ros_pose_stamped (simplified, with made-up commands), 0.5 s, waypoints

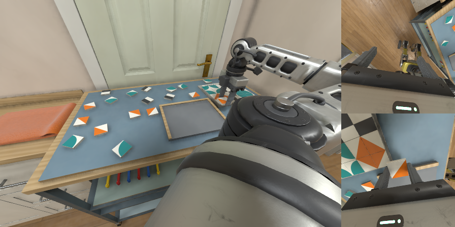R 146 -570 74, 0 0 -100, -75 67 0, 47. L 344 299 418, 0 0 -100, 0 -100 0, 110. Base. Head -54 41. Camera 90 -68 369, 45 -61 -65, -81 -59 0
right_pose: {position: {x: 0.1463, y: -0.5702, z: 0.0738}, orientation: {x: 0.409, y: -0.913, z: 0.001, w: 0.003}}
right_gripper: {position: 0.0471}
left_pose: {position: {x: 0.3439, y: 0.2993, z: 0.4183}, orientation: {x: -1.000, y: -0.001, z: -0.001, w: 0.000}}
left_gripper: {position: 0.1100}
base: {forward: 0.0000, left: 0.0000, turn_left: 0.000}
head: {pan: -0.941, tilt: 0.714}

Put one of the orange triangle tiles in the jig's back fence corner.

right_pose: {position: {x: 0.2137, y: -0.5396, z: 0.0657}, orientation: {x: 0.425, y: -0.905, z: 0.000, w: 0.001}}
right_gripper: {position: 0.0373}
left_pose: {position: {x: 0.3443, y: 0.2992, z: 0.4186}, orientation: {x: -1.000, y: -0.001, z: 0.000, w: 0.000}}
base: {forward: -0.0001, left: 0.0000, turn_left: 0.000}
